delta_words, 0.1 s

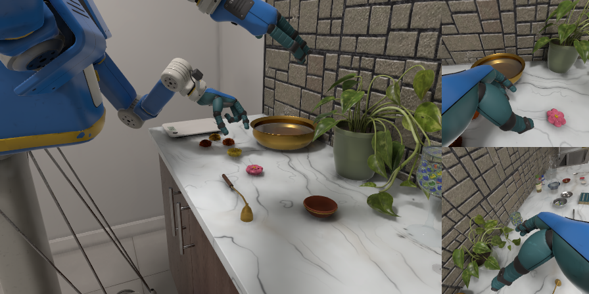R 109 29 622, 55 55 63, 60 27 -76, 96, tips 15 -12 123, 21 106 124, 4 106 125. L 38 269 863, 38 80 -47, -77 -1 -64, 44, tips 15 -7 124, 15 -86 125, 6 -44 74. Camera 373, -1 35 94, 100 2 0

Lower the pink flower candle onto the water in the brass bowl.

R right 0 tipaway 0 L right 5 down 25 near 42 tipaway 1 cw 1 tipleft 1 open 1t500500500i501500500m500500500
